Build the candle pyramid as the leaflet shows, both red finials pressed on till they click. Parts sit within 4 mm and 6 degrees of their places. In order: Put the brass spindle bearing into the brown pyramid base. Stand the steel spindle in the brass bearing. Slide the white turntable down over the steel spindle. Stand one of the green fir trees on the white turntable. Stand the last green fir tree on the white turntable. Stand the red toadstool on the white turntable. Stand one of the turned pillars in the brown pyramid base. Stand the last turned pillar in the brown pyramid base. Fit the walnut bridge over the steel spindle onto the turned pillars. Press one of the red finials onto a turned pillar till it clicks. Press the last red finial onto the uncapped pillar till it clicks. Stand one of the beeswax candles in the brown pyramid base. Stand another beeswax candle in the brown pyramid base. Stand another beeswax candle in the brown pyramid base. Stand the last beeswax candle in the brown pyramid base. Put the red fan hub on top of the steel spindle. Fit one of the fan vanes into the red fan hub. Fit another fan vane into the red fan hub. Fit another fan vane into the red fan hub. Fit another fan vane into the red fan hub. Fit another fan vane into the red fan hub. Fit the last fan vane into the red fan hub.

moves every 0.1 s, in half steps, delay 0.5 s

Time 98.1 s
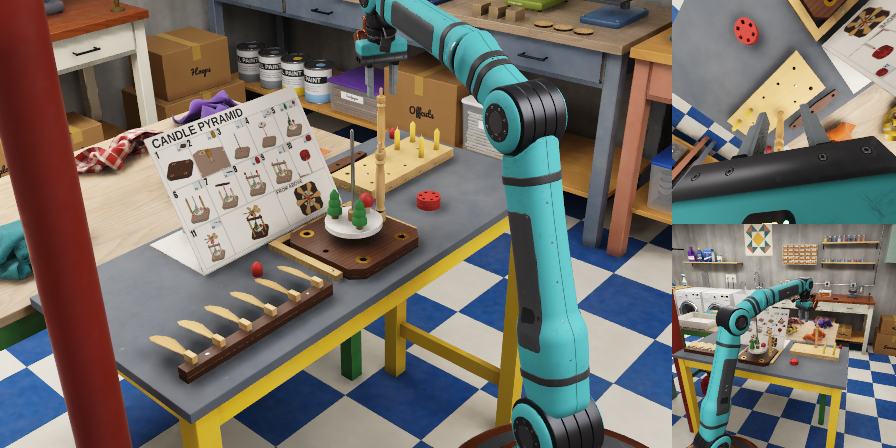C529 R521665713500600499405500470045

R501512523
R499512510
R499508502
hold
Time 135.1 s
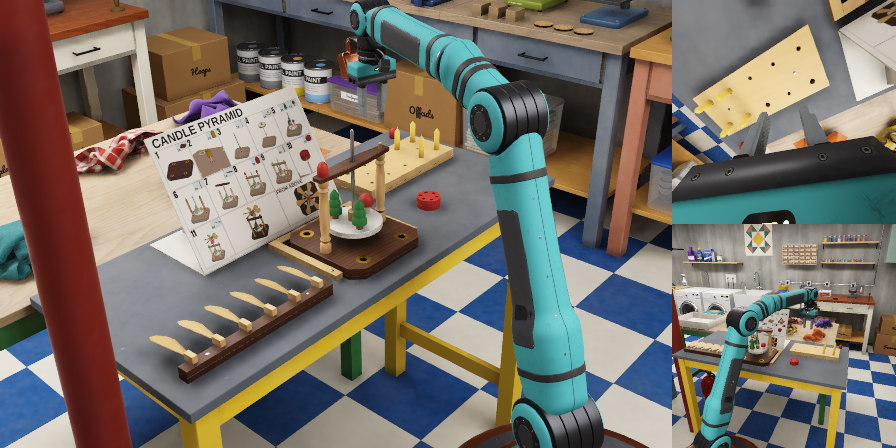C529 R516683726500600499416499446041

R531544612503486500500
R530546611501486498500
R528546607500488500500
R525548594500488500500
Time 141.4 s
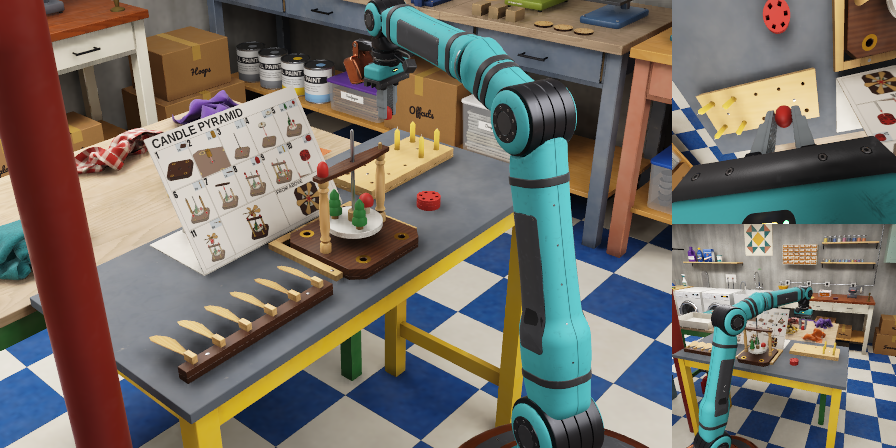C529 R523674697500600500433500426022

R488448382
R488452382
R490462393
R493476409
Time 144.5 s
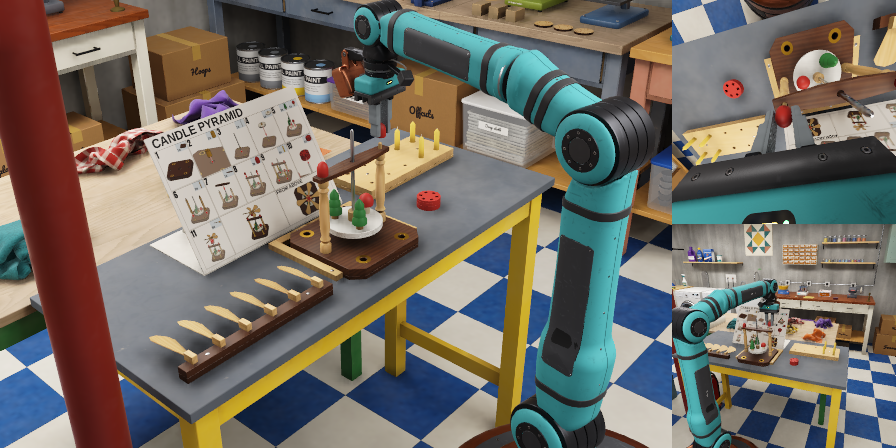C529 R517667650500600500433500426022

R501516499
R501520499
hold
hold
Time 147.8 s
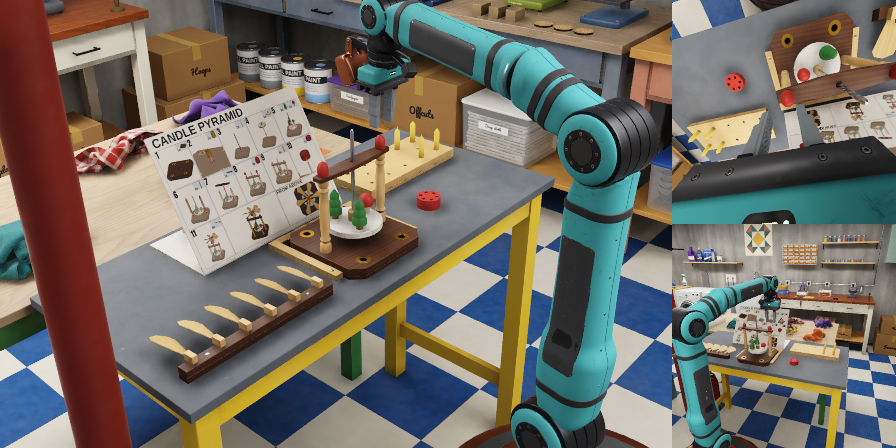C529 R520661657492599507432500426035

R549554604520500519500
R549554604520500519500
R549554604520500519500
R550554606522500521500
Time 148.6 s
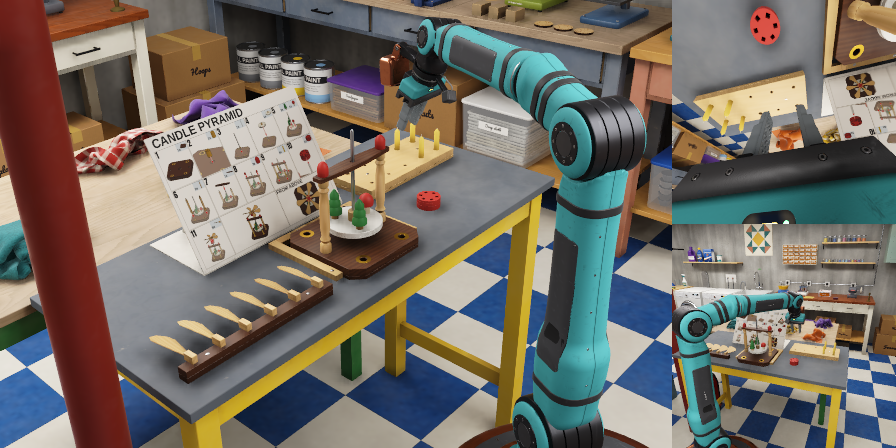C529 R536679693469591527433499426035

R542554588517500519500
R533550572515500516500
R523540549514500512500
R514530528511502509500
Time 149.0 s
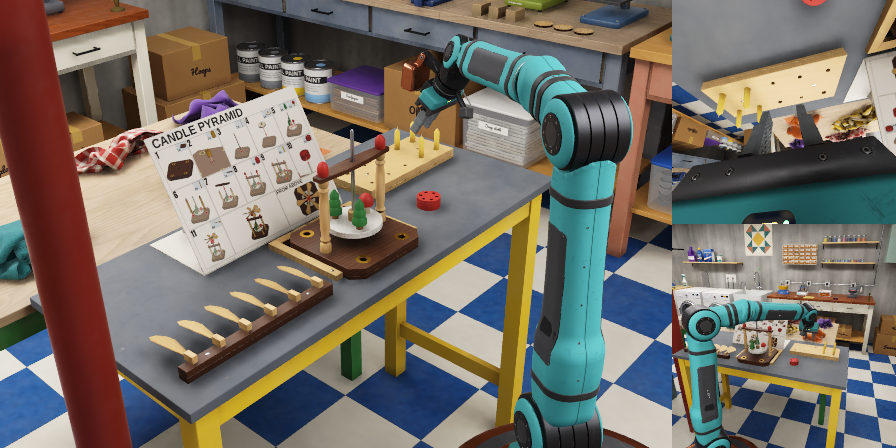C529 R545689713458583538433500426035

R507520510
R503514503503500503500
R500506500501500501500
hold
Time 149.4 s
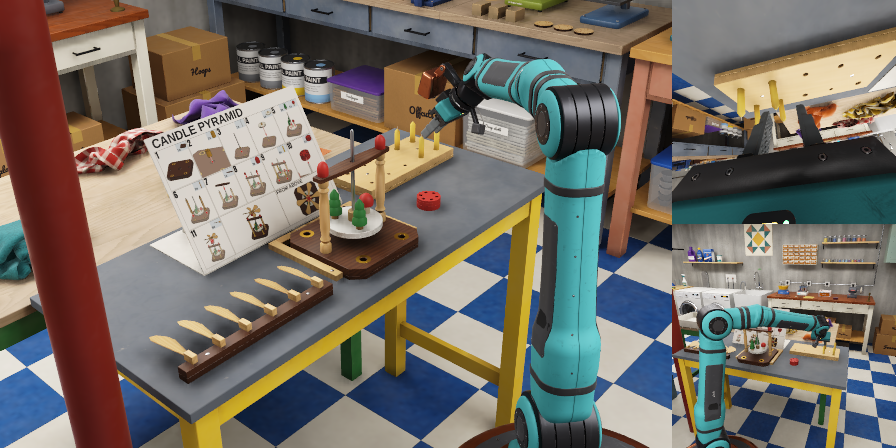C529 R552699728450574545433499426035

hold
hold
hold
R490510507
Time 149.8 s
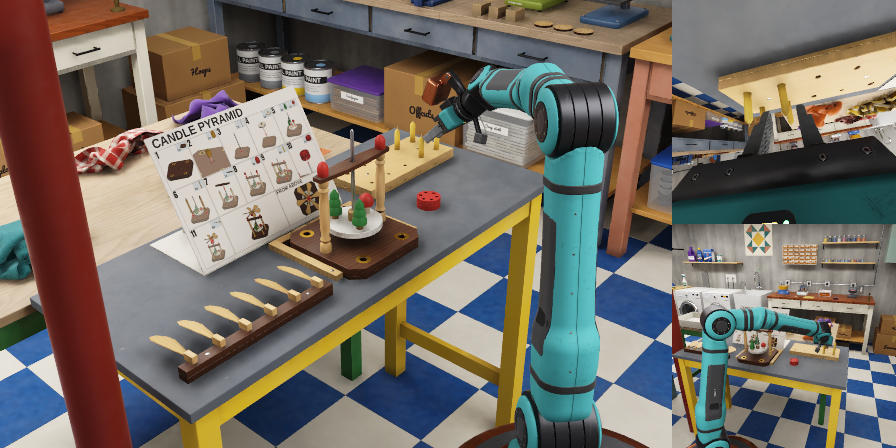C529 R552702729448571547433500426035

R479522516
R472534523
R471532521
R477524516
R484518512
R490510507
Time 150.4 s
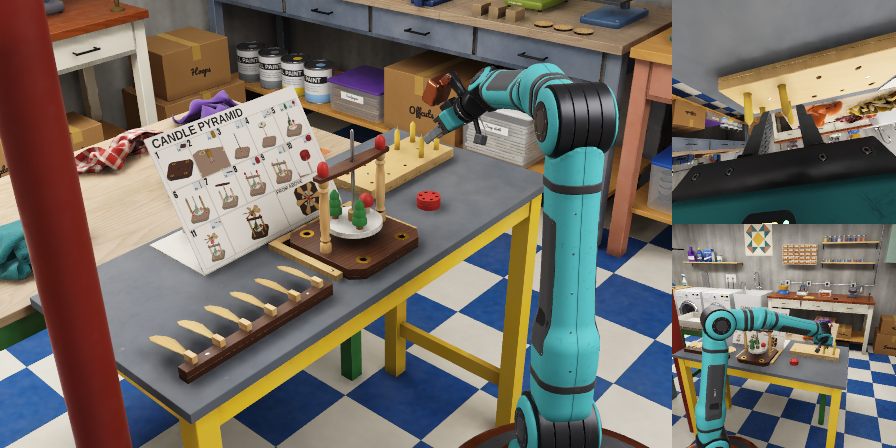C529 R552703730448571547432500426035

R494506503
hold
R499498499
hold
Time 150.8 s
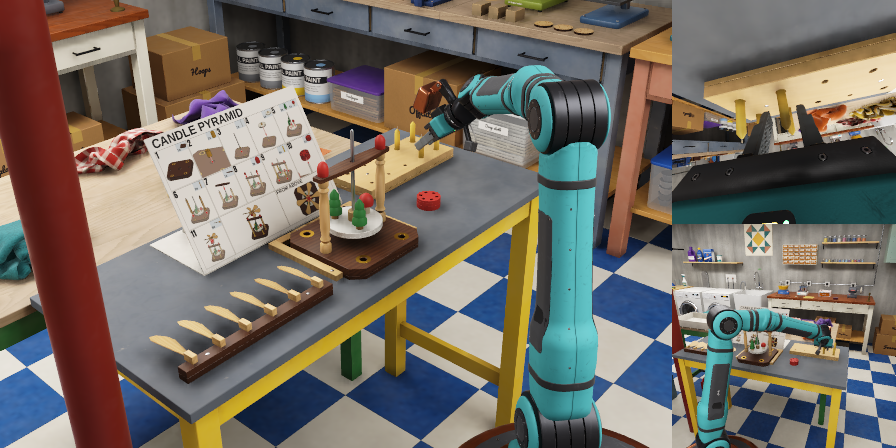C529 R547710734448571547432499426035

R499496499500500500465
hold
hold
hold
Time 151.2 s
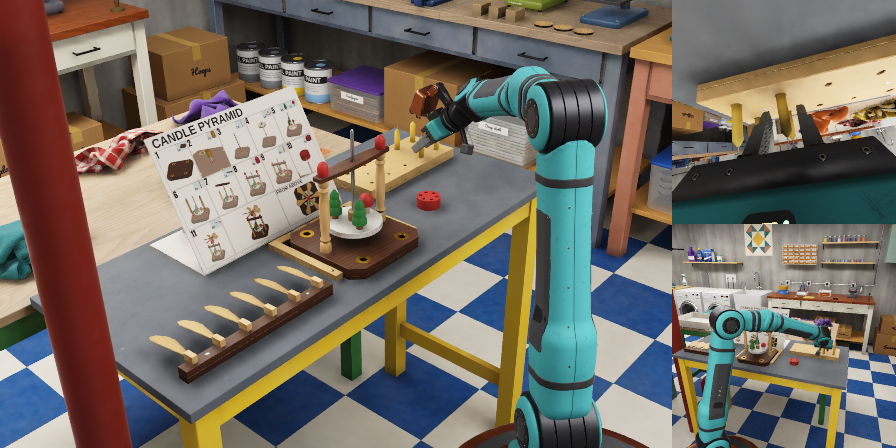C529 R546711735448571547432499426035

hold
hold
R500486497
R500468497
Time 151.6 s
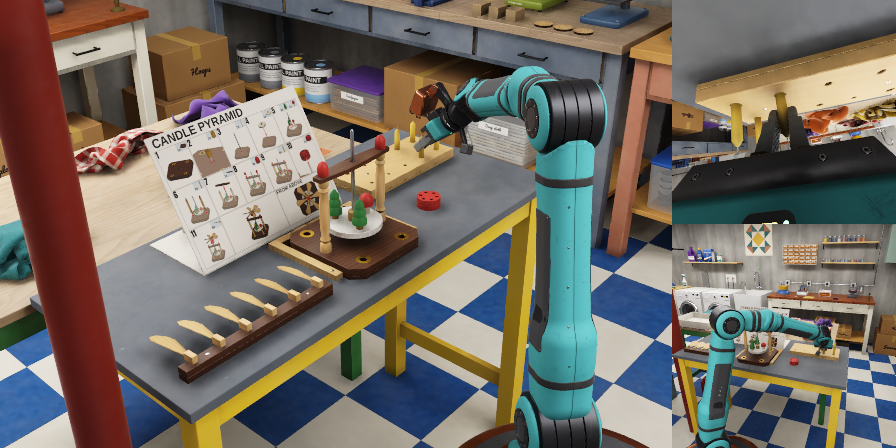C529 R545711735448571547432499426012

R500450497
R500442497
R500446492
R498452483
R495458459
R488462427
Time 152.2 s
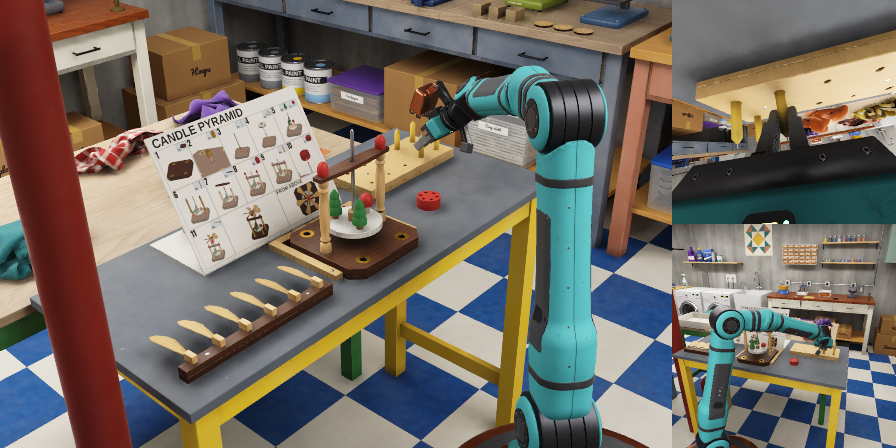C529 R545707735448571547432499426012

R483466399
R480472383
R478478379
R478482376500498500500
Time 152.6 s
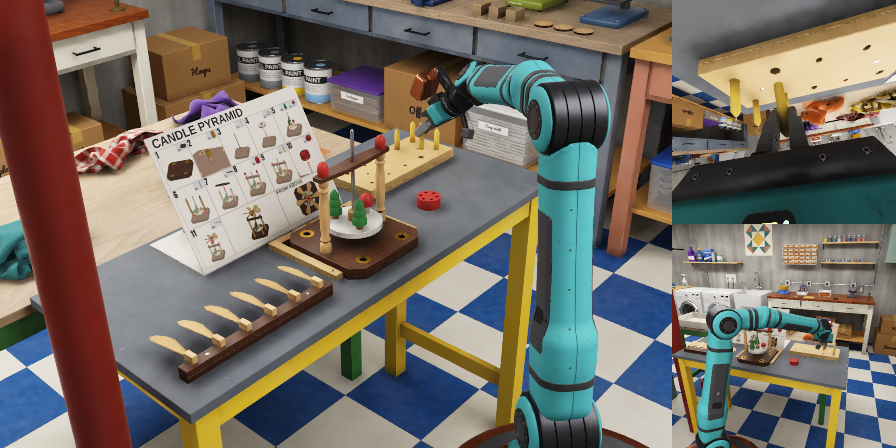C529 R545699734448571547432499426012

R478482376
R478482376
R479482376
R478484374
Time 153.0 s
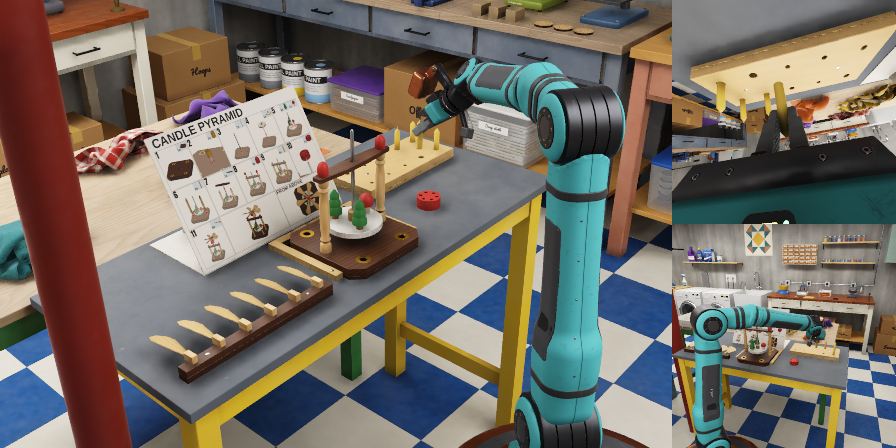C529 R542694716448571548432500426012

R478484374
R478484374
R479482376
R479482376
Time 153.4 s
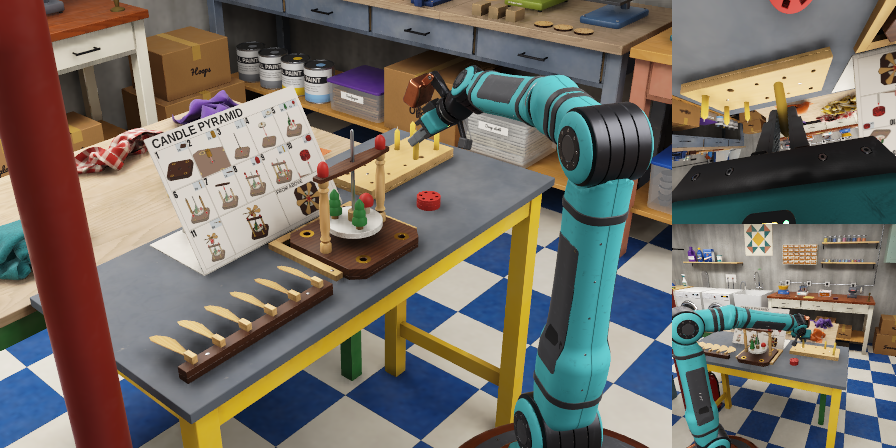C529 R537690691448571548433500426012

R480482377
R479484376
R480492380
R481506384
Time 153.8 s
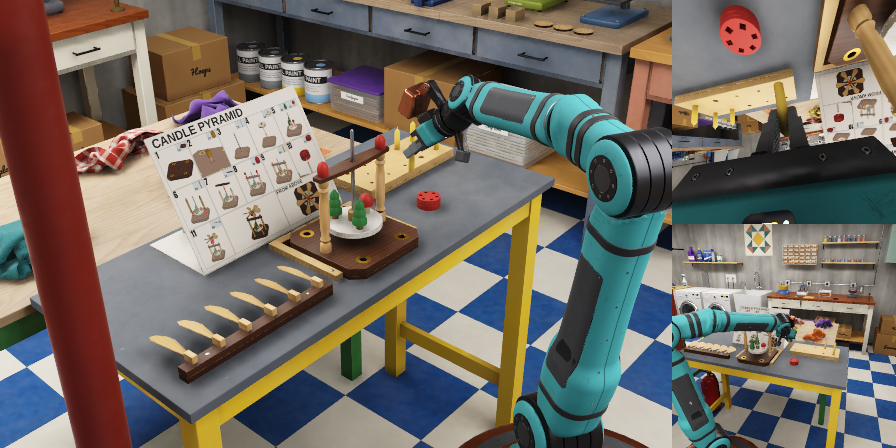C529 R534688671448571548433500426012

R486522407
R491534440
R496544471
R498550491500500500500
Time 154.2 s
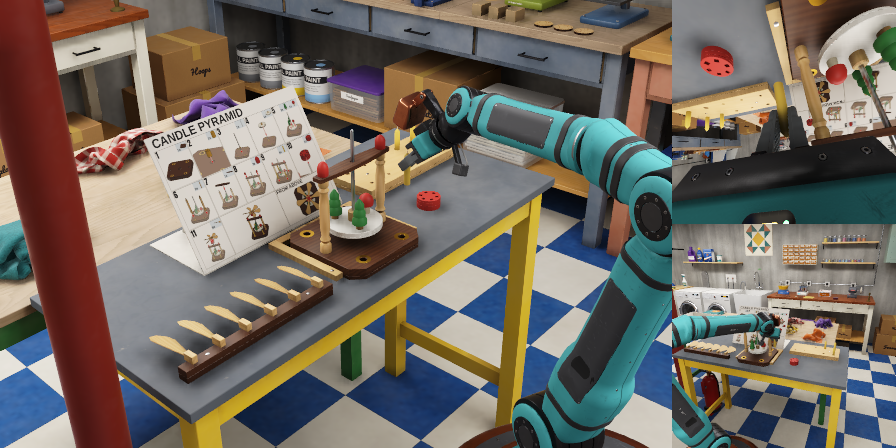C529 R529685646448571548433500426012

R499546499
R501542499
R501530499
R501522499
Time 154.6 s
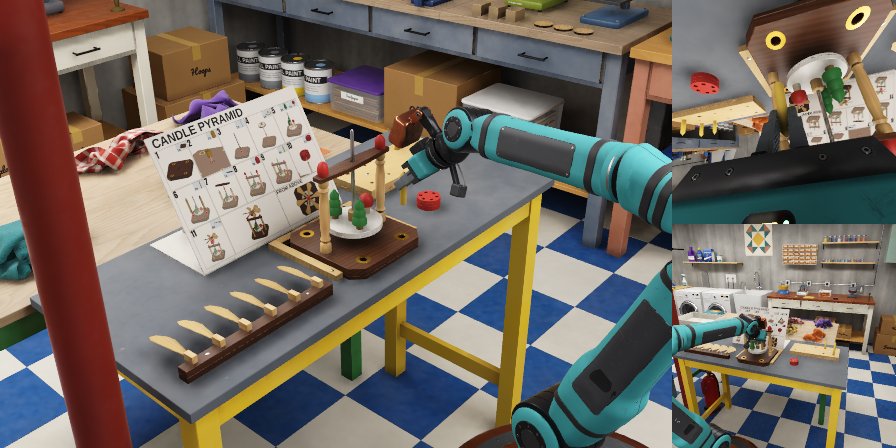C529 R527690633448571548433500426012

R500510500
R500504500
hold
hold
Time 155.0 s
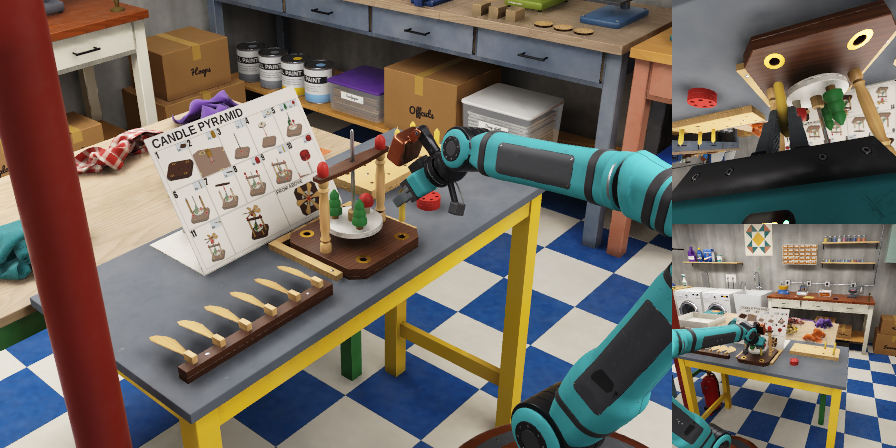C529 R527699632448571548433500426012

hold
R500514500
R500528500499500499500
R500532500
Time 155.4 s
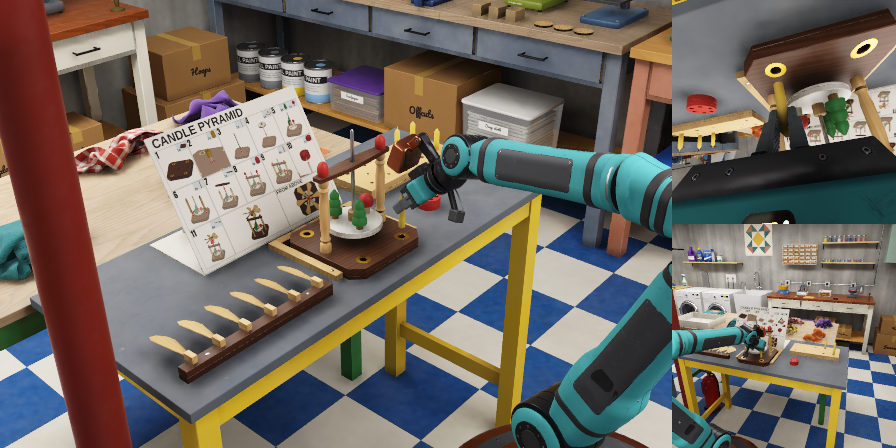C529 R527701632448570548433500426012

R501524501
R503518500
R501514499
hold
hold
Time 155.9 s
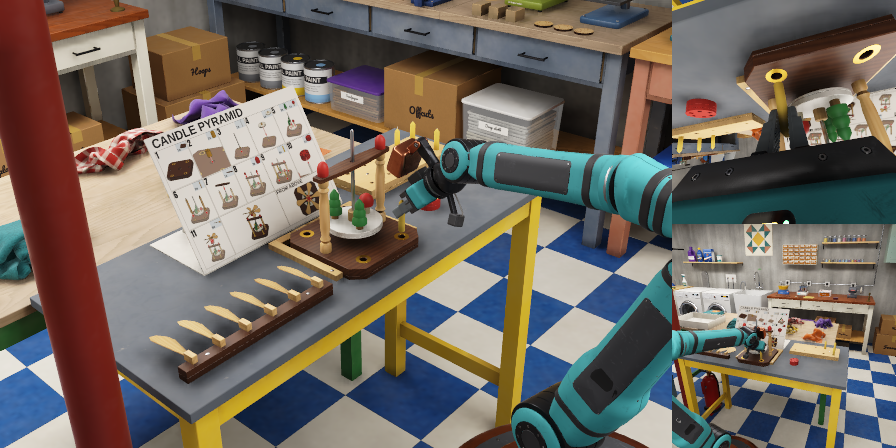C529 R527705633448571547433500426012

hold
R501508499
R501518499
R501520499
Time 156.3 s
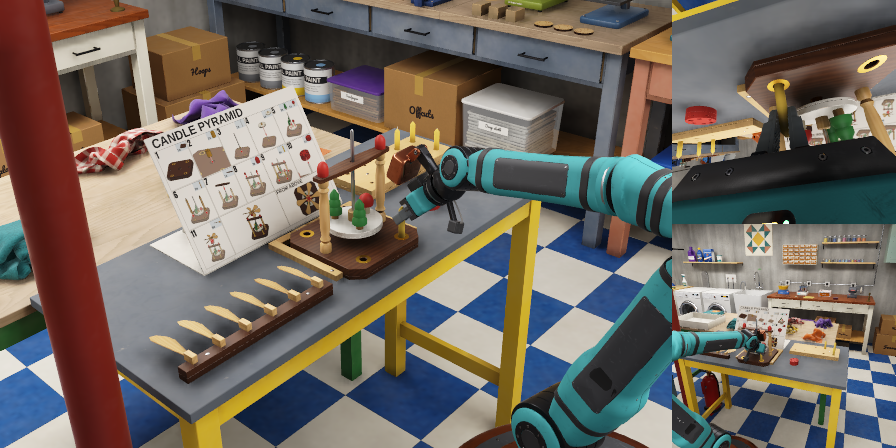C529 R527708633448571548433500426012

R501514499
R501506499
R501502499500500500516
hold
hold
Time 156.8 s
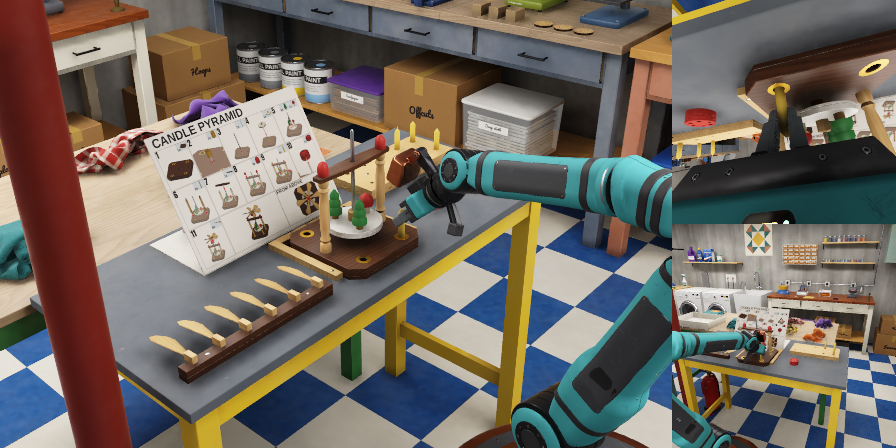C529 R527710633448571548433500426012

hold
R504496499
R512482489
R522468480
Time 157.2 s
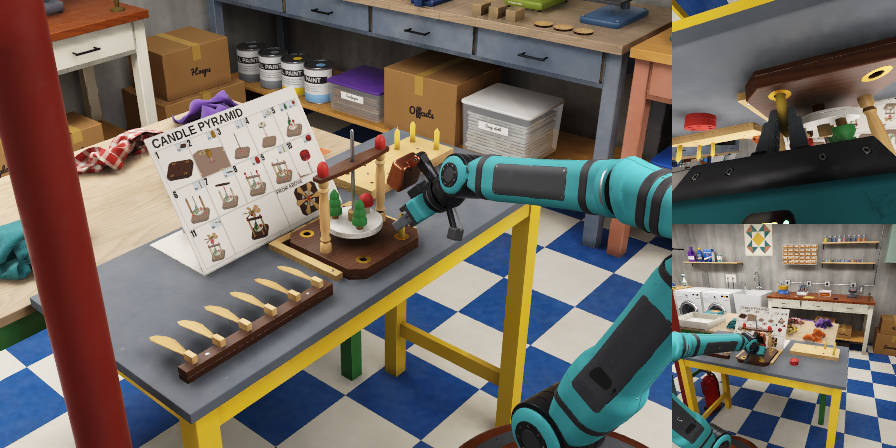C529 R527711633448571548433500426022

R528452474499502499500
R528448477497504497500
R520452490496504496500
R517462506493506493500
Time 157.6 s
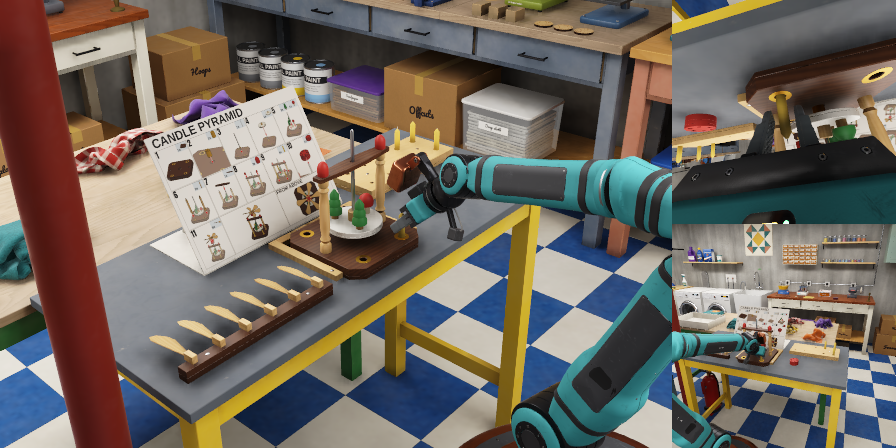C529 R528710632448571548433500426028

R524468540489510488500
R537474570483516485500
R549482595480518483500
R555490605478520482500
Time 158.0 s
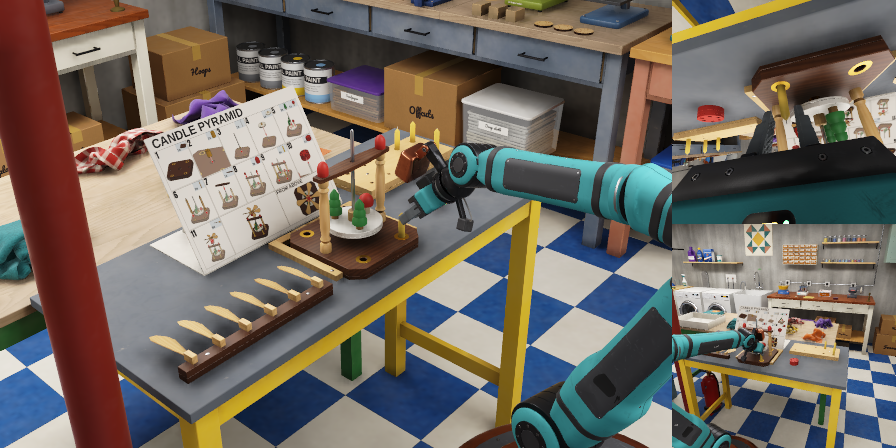C529 R532702628450572547432500427028

R558496612479520481500
R557498615479520482503
R551498615478520483500
R544498615478520483500
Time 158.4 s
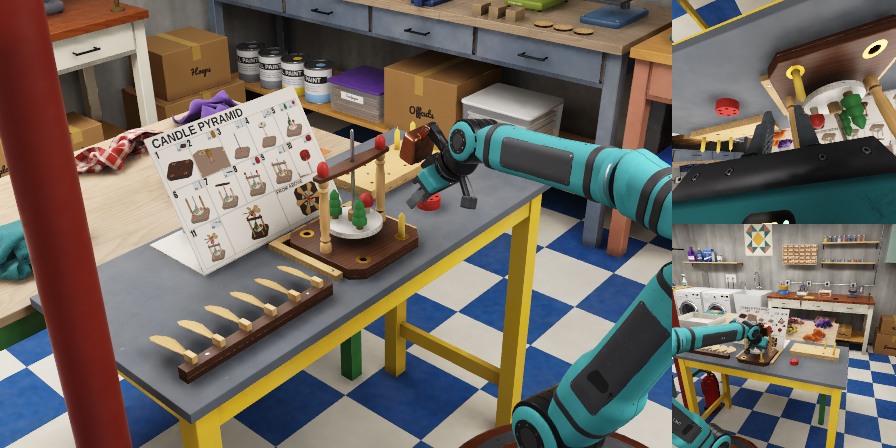C529 R539697641461581543425499434028

R529498618475520483500
R515498620475520484500
R499498621476520485500
R487498617476520486500
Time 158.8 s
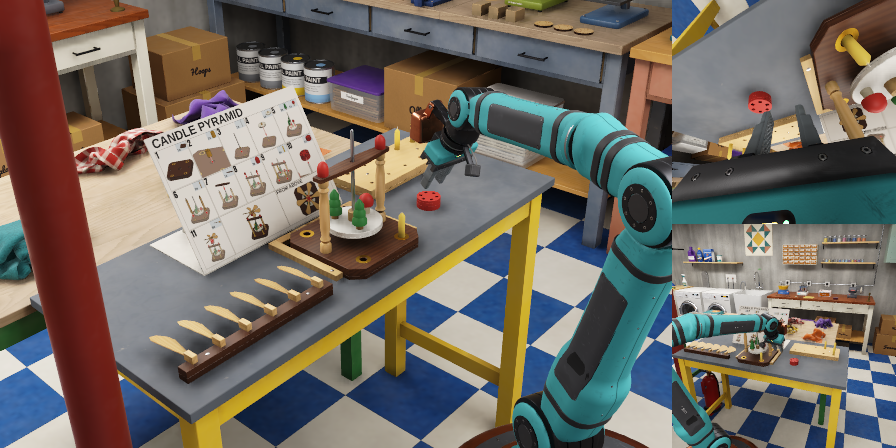C529 R549697662475590535417499444031

R476498614477520488500
R472498613477520489503
R469496613476518489500
R469496613474518489500
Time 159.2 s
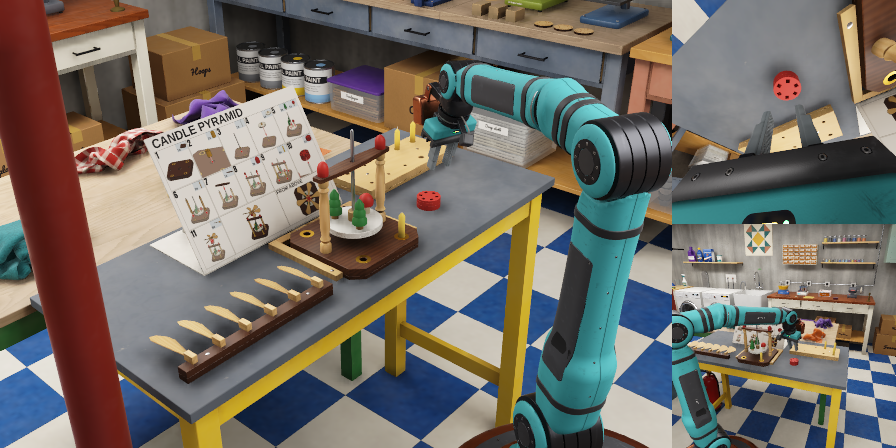C529 R551697681487596524412499453031

R467496611474518490500
R467496609475518492500
R466494609475518494500
R468494609474518495500
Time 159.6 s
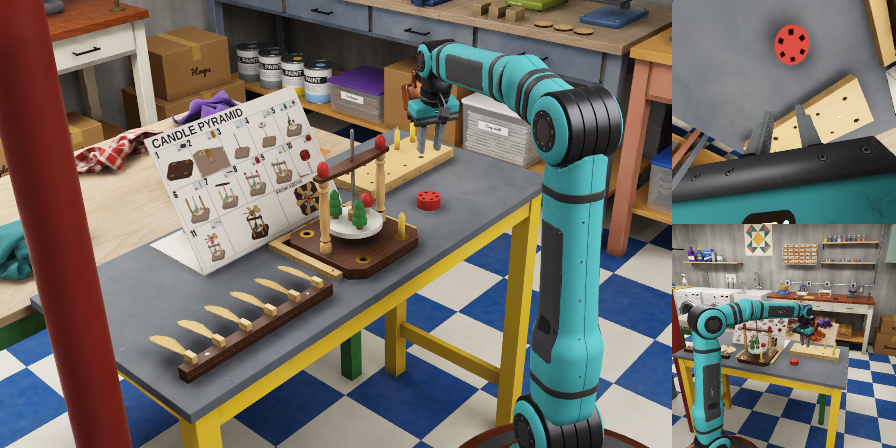C529 R547696702496599509406500465034

R467496609474520496500
R467498605475518495500
R471502592474518495500
R474508579476516498500
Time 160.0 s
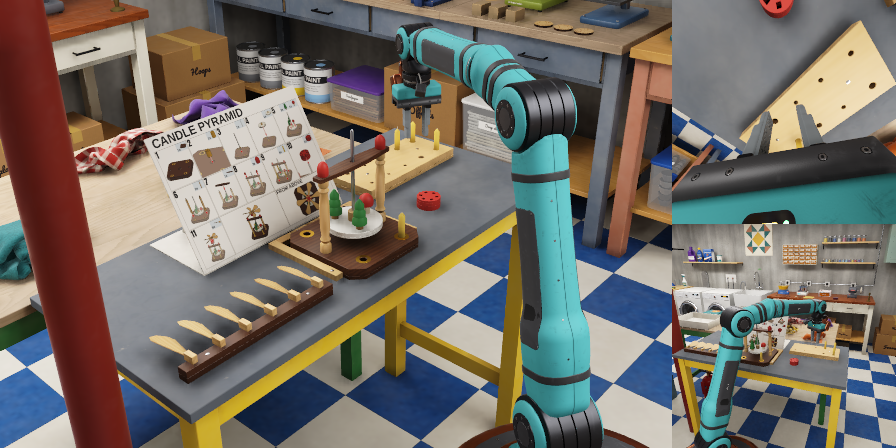C529 R541696723502600493403500476034

R481514554482512500500
R489514531488508499500
R493512512492504499500
R498508504494504500500
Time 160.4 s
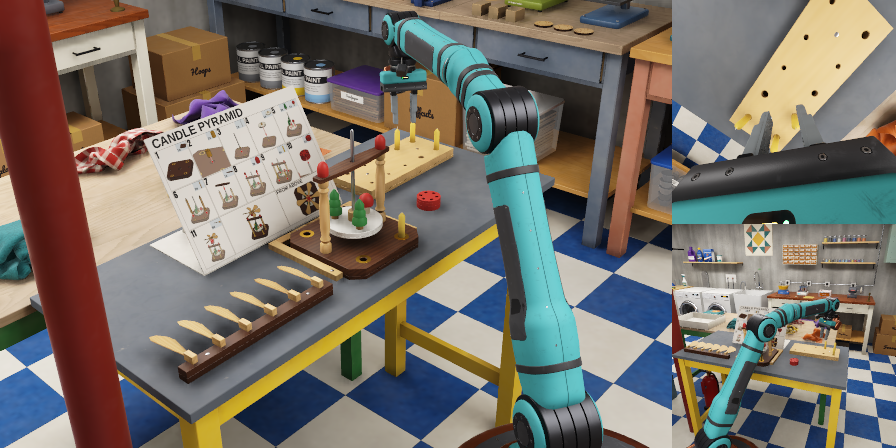C529 R535696743503597476401500488034

R498506500
hold
hold
hold
